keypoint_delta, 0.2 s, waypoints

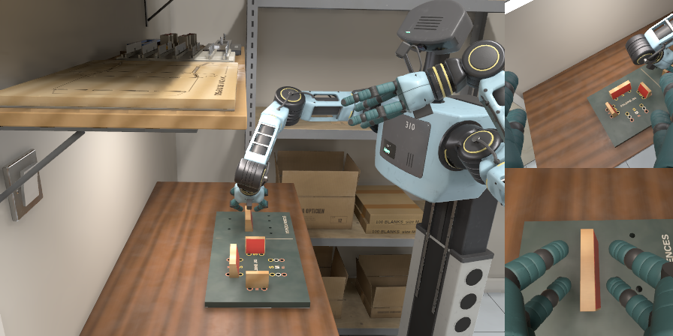R 0 537 1149, -1 70 72, 100 0 1, 32, tips 19 -24 131, 19 24 131, -19 24 131, -19 -24 131. L 205 177 789, -85 45 26, 41 26 88, 112, tips 19 66 131, 19 -66 131, -19 -66 131, -19 66 131. Base. Camera 635, 1 35 94, 100 -2 0

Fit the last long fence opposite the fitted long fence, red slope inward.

R501503500499499501499499501t500501500i500500500m500499500r500499500 L500500500500500500500500500 B500500500
